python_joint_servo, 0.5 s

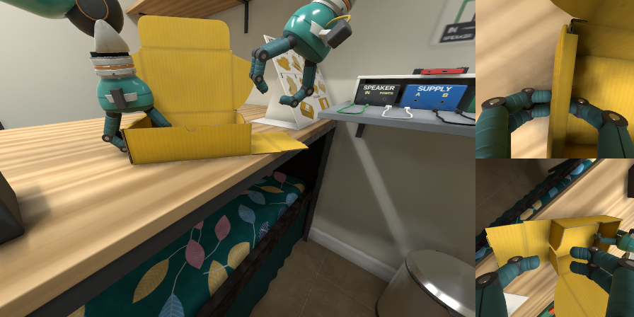R joints 81 64 -41 106 -87 77 139, 529 -118 950, 15 48 -86, -18 87 45, 40, tips 0 -29 129, 12 28 131, -12 28 130. L joints 111 59 -93 97 -90 66 -20, 559 150 843, 15 -4 -99, 12 -99 6, 7, tips 0 12 126, 12 -11 127, -12 -12 128. Torso joints 416. Base. Head -7 25. Camera 192 -11 979, 90 -11 -42, -12 -99 0
right.servo_j([1.414, 1.114, -0.712, 1.845, -1.515, 1.345, 2.418])
right.gripper.move(0.040)
right.move_thumb(0.000, -0.029, 0.129)
right.move_index(0.012, 0.028, 0.131)
right.move_middle(-0.012, 0.028, 0.130)
left.servo_j([1.932, 1.024, -1.630, 1.688, -1.576, 1.154, -0.347])
left.gripper.move(0.007)
left.move_thumb(0.000, 0.012, 0.126)
left.move_index(0.012, -0.011, 0.127)
left.move_middle(-0.012, -0.012, 0.128)
torso.move(0.416)
base.move(0.000, 0.000, 0.000)
head.move(-0.122, 0.434)

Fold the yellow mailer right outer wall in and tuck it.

right.servo_j([1.206, 1.195, -0.657, 1.660, -1.364, 1.303, 2.072])
right.move_thumb(0.000, -0.030, 0.130)
right.move_index(0.012, 0.028, 0.130)
right.move_middle(-0.012, 0.029, 0.131)
left.servo_j([1.931, 1.023, -1.630, 1.688, -1.576, 1.154, -0.347])
left.gripper.move(0.003)
left.move_thumb(0.000, 0.010, 0.125)
left.move_index(0.012, -0.010, 0.126)
left.move_middle(-0.012, -0.009, 0.126)
head.move(-0.124, 0.434)
